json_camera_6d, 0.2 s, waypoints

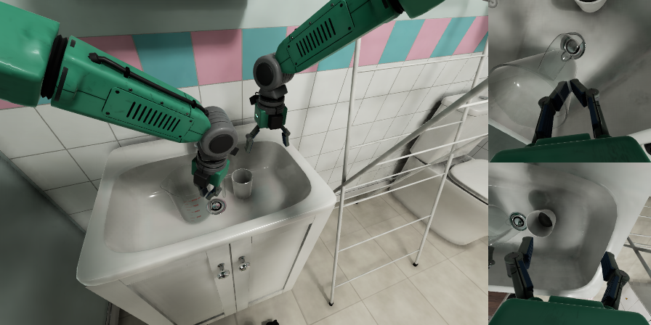R 69 -47 587, 0 75 67, 97 -17 19, 104. L -101 84 533, -21 67 72, 89 43 -13, 6. Base. Head -15 41. Camera 542, 0 -75 -67
{"right": {"position": [0.069, -0.047, 0.587], "rotation": [-0.256, -0.644, 0.721, 0.967, -0.171, 0.190], "gripper": 0.104}, "left": {"position": [-0.101, 0.084, 0.533], "rotation": [0.396, -0.612, 0.684, 0.894, 0.427, -0.135], "gripper": 0.006}, "base": [0.000, 0.000, 0.000], "head": [-0.256, 0.723]}

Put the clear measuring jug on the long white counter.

{"right": {"position": [0.068, -0.047, 0.586], "rotation": [-0.256, -0.645, 0.720, 0.967, -0.171, 0.190], "gripper": 0.104}, "left": {"position": [-0.116, 0.064, 0.497], "rotation": [0.395, -0.612, 0.685, 0.895, 0.426, -0.135], "gripper": 0.000}, "base": [0.000, 0.000, 0.000], "head": [-0.256, 0.723]}
